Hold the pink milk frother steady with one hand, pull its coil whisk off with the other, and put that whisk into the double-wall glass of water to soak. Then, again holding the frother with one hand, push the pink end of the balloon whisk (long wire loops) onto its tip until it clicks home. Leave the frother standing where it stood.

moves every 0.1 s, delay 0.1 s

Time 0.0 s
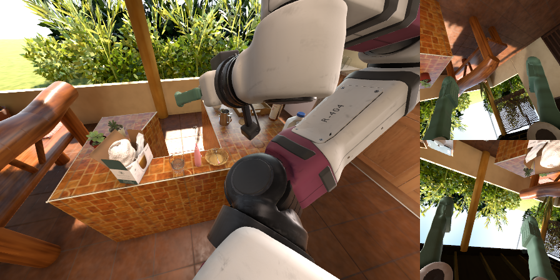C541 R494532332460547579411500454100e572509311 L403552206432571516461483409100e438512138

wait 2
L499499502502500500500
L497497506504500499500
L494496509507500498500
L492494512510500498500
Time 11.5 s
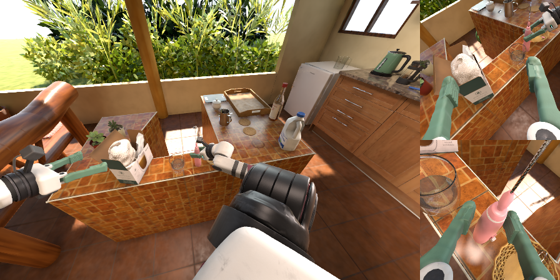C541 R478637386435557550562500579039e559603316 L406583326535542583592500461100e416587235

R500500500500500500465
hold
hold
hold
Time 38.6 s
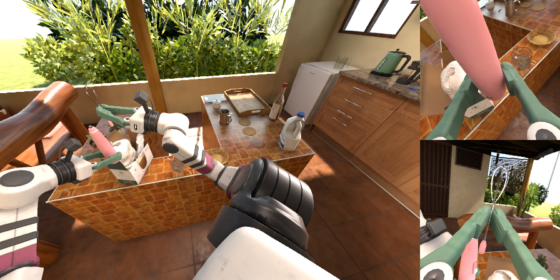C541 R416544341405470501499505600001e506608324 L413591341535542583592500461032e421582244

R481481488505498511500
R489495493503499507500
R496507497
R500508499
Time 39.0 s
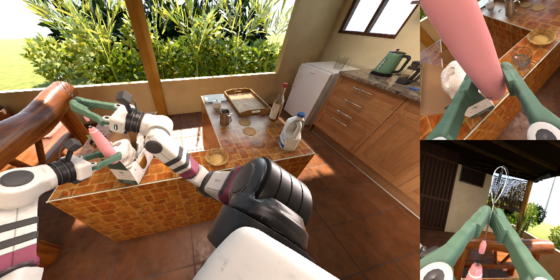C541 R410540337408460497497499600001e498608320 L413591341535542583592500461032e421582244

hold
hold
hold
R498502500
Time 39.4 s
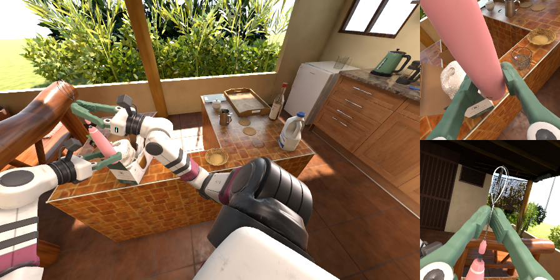C541 R410542337408460497497500600001e498609318 L413591341535542583592500461032e421582244

R497503500
R498504500
R499504500
R500505500
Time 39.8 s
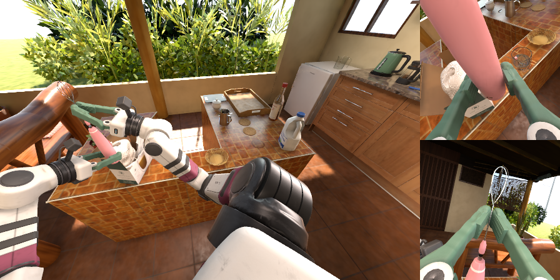C541 R409543337408460497497500600001e498610317 L412591341535542583592500461032e421582244

R500505500
R500507500
R500510500
R499512500
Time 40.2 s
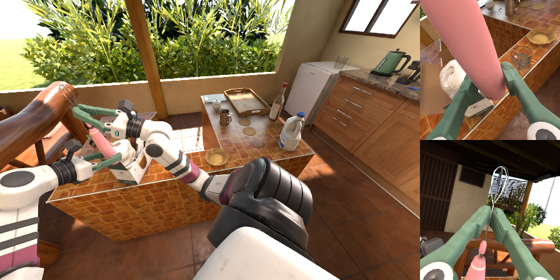C541 R409545337409459497497499600001e499611316 L412592340535543583592500461032e421583244

R499514500
R499516501500500498500
R500518502
R500518502
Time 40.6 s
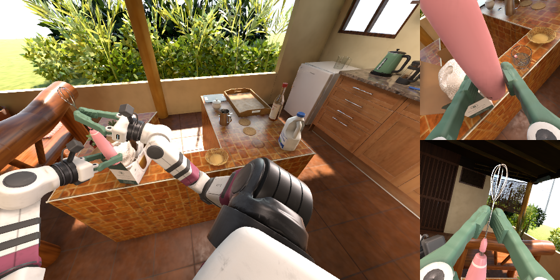C541 R409547337409458496497498600002e499611315 L413593341535543583592500461032e421583244

R500518501
R500517501
R499516501
R499515502
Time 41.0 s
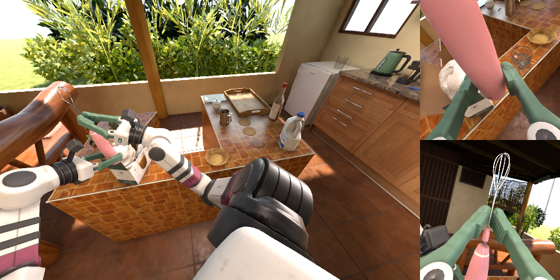C541 R409550337409458496497498600002e501613314 L413592341535543583592500461032e421582244

R500513502
hold
hold
R500512502
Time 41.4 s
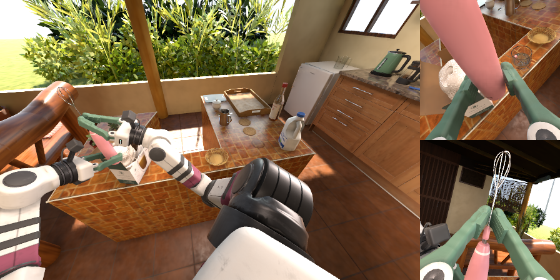C541 R409551337409458496497498600001e501613314 L413593341535543583592500461032e421582244

hold
hold
R500508502
R500504502
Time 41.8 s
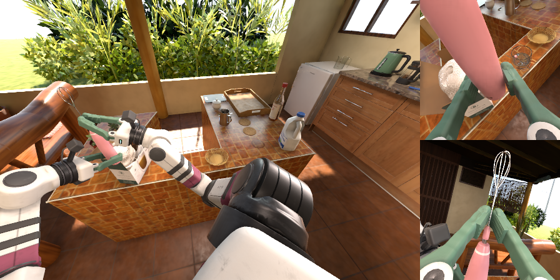C541 R409551337409458496497498600001e501613314 L413592341535543583592499461032e421582244

R501501501
R501500501
R500499501
R500499501
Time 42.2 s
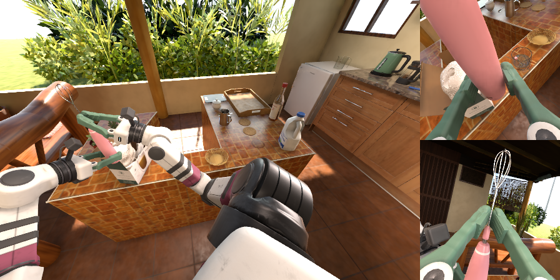C541 R409549337409460496497499600001e500612315 L413591341536542583592500461032e421582244

hold
hold
hold
hold
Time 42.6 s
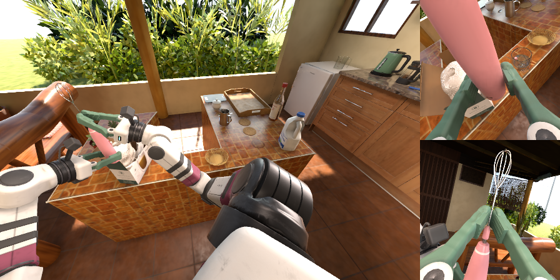C541 R409549337408460497497499600001e500612315 L413591341536542583592500461032e421582244

hold
R500499500500500500524
hold
hold
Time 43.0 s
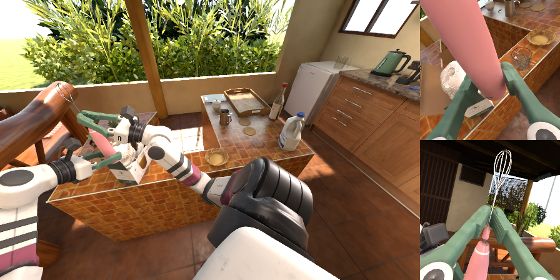C541 R409549337408460497497499600004e500612315 L412591341536542583592500461032e421582244

hold
hold
hold
hold
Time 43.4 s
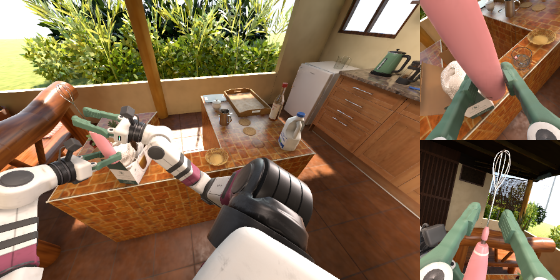C541 R409549337408460497497499600030e500612315 L412591341535542583592500461032e421582244

hold
R501502499500500498516
R501505499500500493500
R501509500500500488500
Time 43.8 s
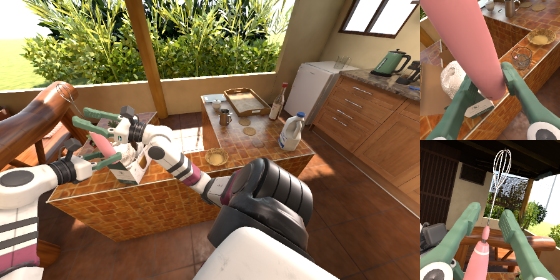C541 R409550337407464497497499600031e501612316 L413591341535542583592500461032e421582244

R501512500501500485500
R501513500501500483500
R500514500501500482500
R500515500501500481500
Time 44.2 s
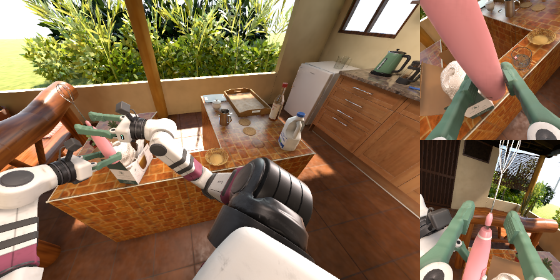C541 R409555337401485497497499600046e501610319 L412591341535542583592500461032e421582244

R500514499500500481500
R499514499500500482500
R499514500501500482500
R499514500501500481500
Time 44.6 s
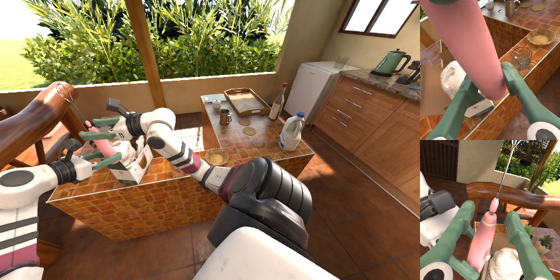C541 R409563337401517497497499600046e497604325 L412591341535542583592500461032e421582244

R498514500501500481500
R498513499500500482500
R498512499500500483500
R499511500501500485500
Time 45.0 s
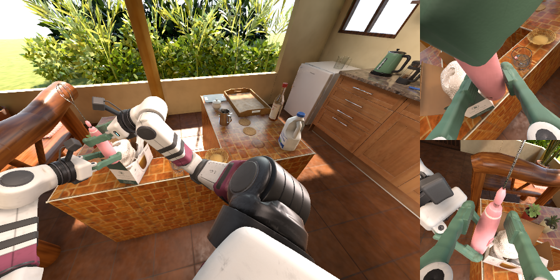C541 R408569337410543497497500600046e489598327 L412591341535542583592500461032e421582244

R499509500501500488500
R500506499500500491500
R500504499500500494500
R500502500500500497500
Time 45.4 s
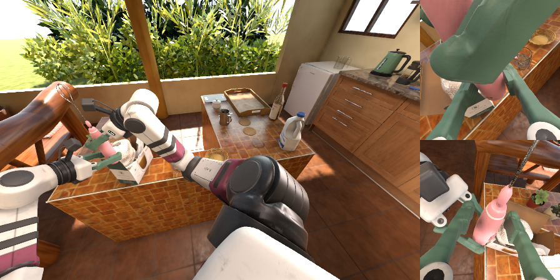C541 R408572337416554497497500600046e485595327 L413591341535542583592500461032e421582244

hold
hold
R500500500500500500460
R500500500501500500460
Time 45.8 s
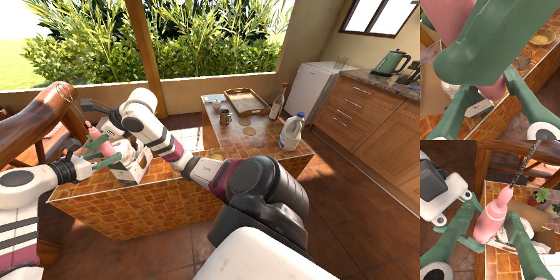C541 R408572337417556497497500600046e484594327 L412591341535542583592500461032e421582244

R500500499501500500460
hold
hold
R501499500499500500460
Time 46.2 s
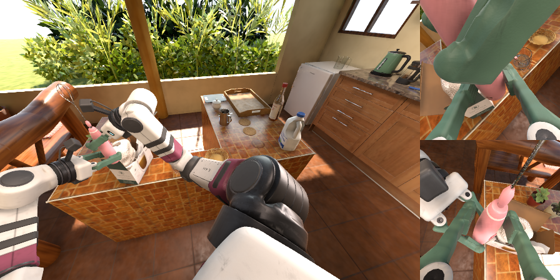C541 R408572337417556498497499600039e484594326 L412591341535542583592500461032e421582244

R501499500499500500465
hold
hold
hold
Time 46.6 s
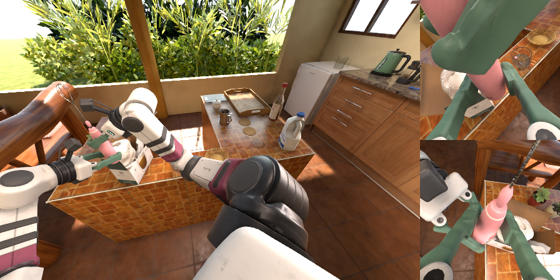C541 R408572337417556497497500600028e484594327 L413591341535542583592500461032e421582244

hold
hold
L500500500500500500530
hold
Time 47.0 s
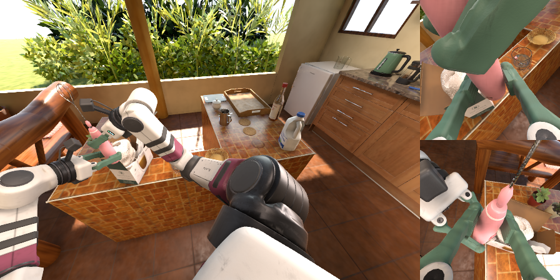C541 R408572337417556497497500600027e484594327 L413591341535542583592500461032e421582244

hold
hold
hold
R500500500
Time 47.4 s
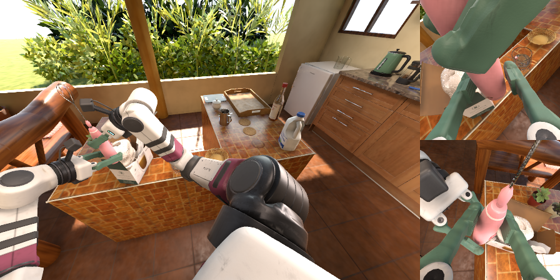C541 R408572337417556497497500600027e484594327 L412591341535542583592500461046e421582244

hold
hold
L498498495
L495494488
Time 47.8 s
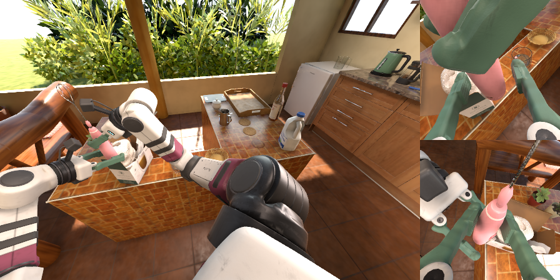C541 R408572337417556497497500600027e484594327 L412591340535542583592500461062e421582244

R503500504501500500500 L492490481
R508500514502500499500 L491488476
R516506521503500498500 L491488477
R525516526504501497500 L492489480
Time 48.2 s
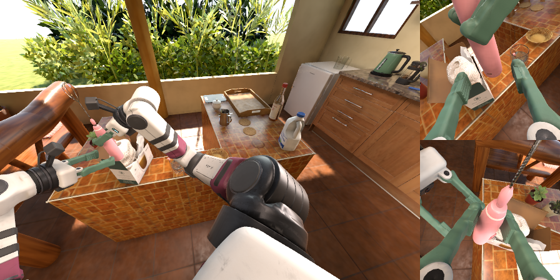C541 R412574343418558499497497600027e490593332 L408586331535542584592500461062e418586238

R530524527505502498500 L495492485
R531529526504504498500 L496494489
R532530526503507498500 L497496492
R533528527502510499500
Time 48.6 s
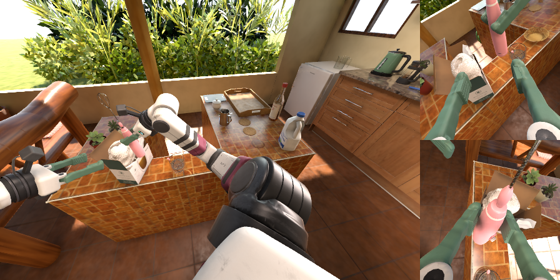C541 R423584353420560506501492600027e505596336 L406583325535542583592500461062e415587235

R535525528502512501500
R537522529502513501500
R539518529503513500500
R541516528504514500500
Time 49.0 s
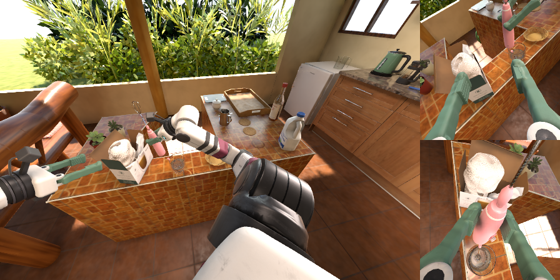C541 R439595366422559522519489597027e528598336 L406583325536542583592500461062e415587234

R542516526504514500500
R542516525504514500500
R540521523503514500500
R537527520500513501500
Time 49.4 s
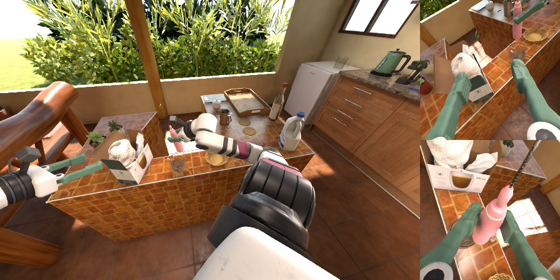C541 R458602378429557541539484590027e549592334 L406583325536542583592500461062e415587235

R534533517497512503500 L500500500
R530537513494511504500
R525538509493509504500
R520535506493507504500
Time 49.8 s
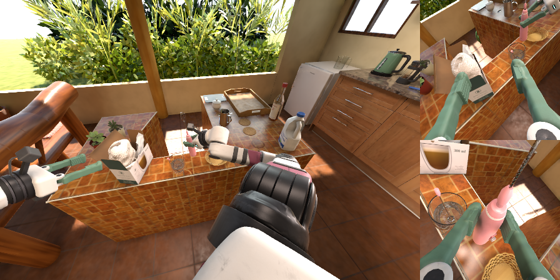C541 R473620385434557549556493582027e562594325 L406583325535542583592500461062e415587235

R515531503495506503500
R509527501497504502500
R505521499498502501500
R502516499
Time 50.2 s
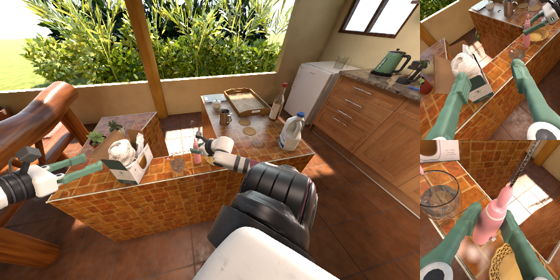C541 R478631386435557550561500579027e562599319 L406583325535542583592500461062e415587235

R501511499
hold
hold
R500499500
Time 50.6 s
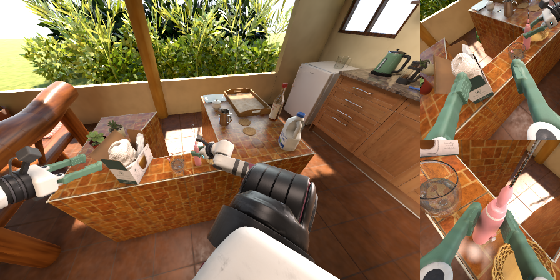C541 R478635385436558550561500579027e560602317 L406583325535542583592500461062e415587235

hold
hold
hold
R500501500
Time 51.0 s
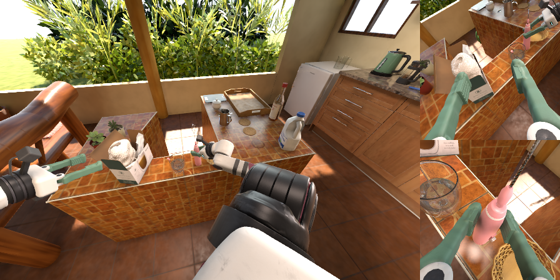C541 R478635385436558550561500579027e560602317 L406583325535542583592500461062e415587235

R500502500500500501500
R500503500
R500503500
R499503500500501500500
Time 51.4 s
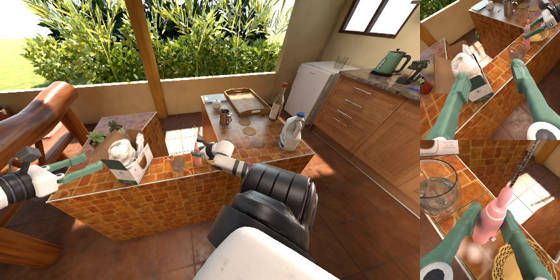C541 R478636386435557550561500579027e560602317 L406583325535542583592500461062e415587235

R500503500
R500502500
R500502500
R500503500
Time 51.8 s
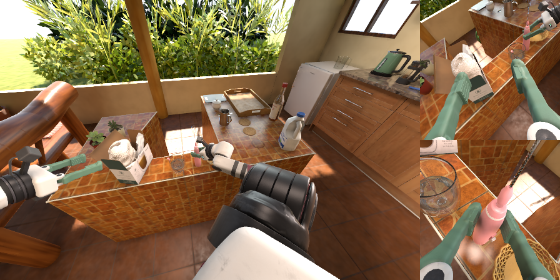C541 R478637386435557551562501578027e559603316 L406583325535542583592500461062e415587235

R500503499
R501503499
R501504500
R500505500
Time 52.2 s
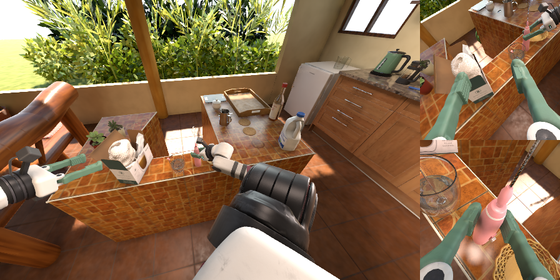C541 R478638386435556551562500579027e558604316 L406583325535542583592500461062e415587235

R500506500
R500501501499500500500
hold
hold
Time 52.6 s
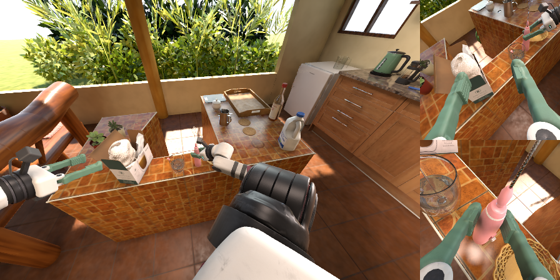C541 R478638386435557551562500579027e559604316 L406583325535542583592500461062e415587235

R500501500
hold
hold
R500501500499500500529
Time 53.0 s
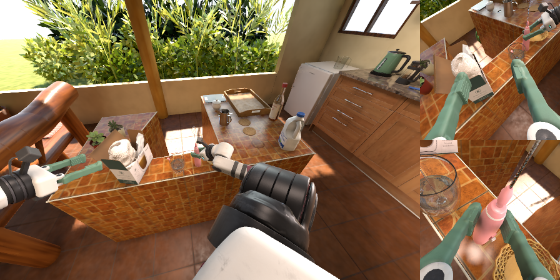C541 R478638386435557551562500579027e559604316 L406583325535542583592500461062e415587235

hold
hold
hold
hold
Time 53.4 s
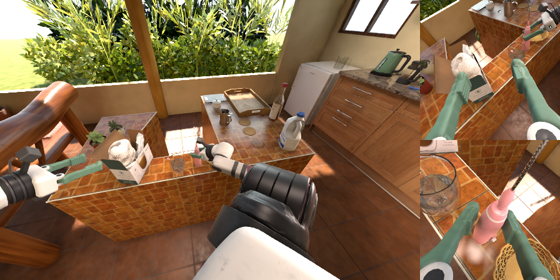C541 R478638386435557550562501579038e559604316 L406583325535542583592500461062e415587235

hold
hold
hold
R503497497
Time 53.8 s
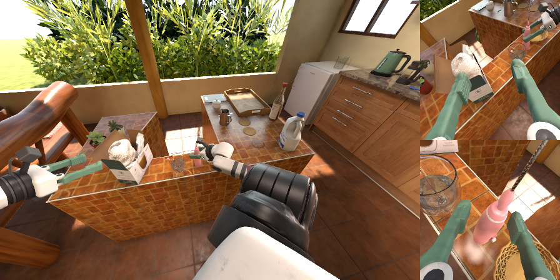C541 R478638386435557550562501579056e559604316 L406583325535542583592500461062e415587235

R511490492
R519482487
R523477483
R524475481
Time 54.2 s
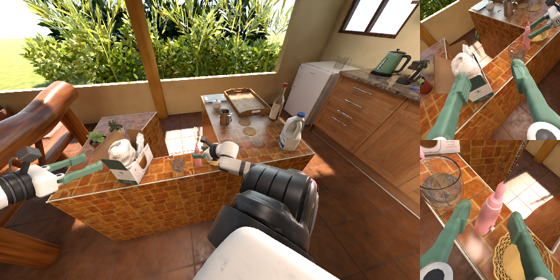C541 R485631380435557551562501578056e570595315 L406583325536542583592500461062e415587235

R522476483
R518481486
R513486489
R508491493
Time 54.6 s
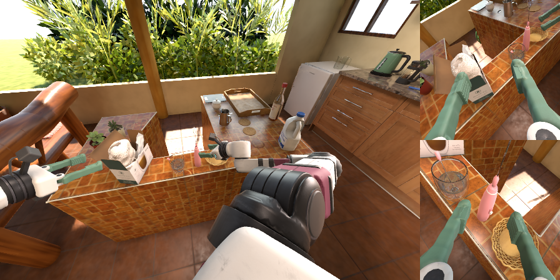C541 R494622374435557550562501579056e581576317 L406583325536542583592500461062e415587235

R503496497
hold
R500500500
hold
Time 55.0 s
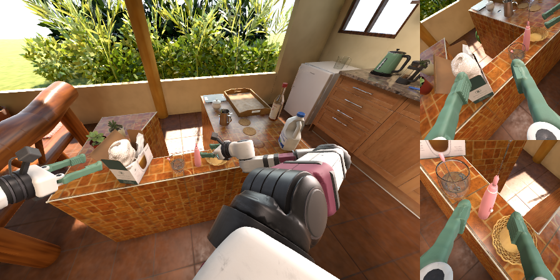C541 R494621373435557550562501579056e582573318 L406583325535542583592500461062e415587235

hold
hold
hold
hold
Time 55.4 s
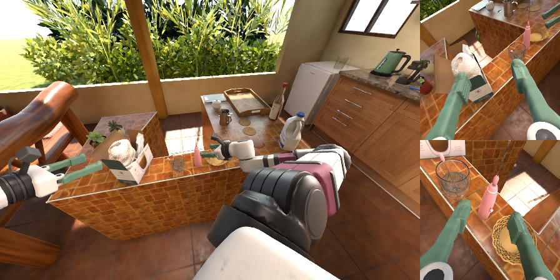C541 R494621373435557550562501579056e582573318 L406583325535542583592500461062e415587235

hold
hold
hold
hold
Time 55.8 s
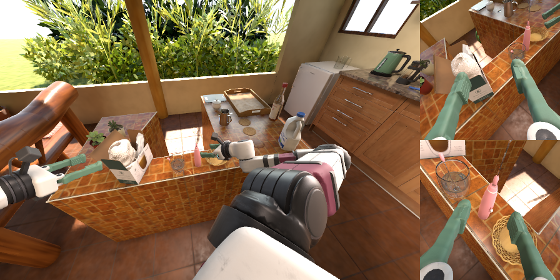C541 R494621373435557550562501579056e582573318 L406583325535542583592500461062e415587235

hold
hold
hold
hold
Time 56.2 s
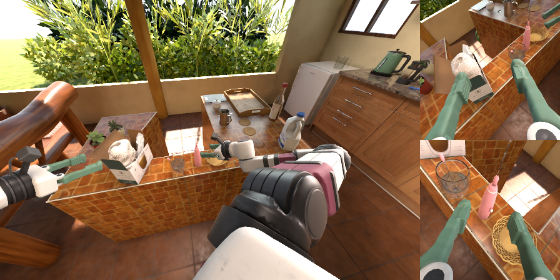C541 R494621373435557550562501579056e582573318 L406583325535542583592500461062e415587235

done
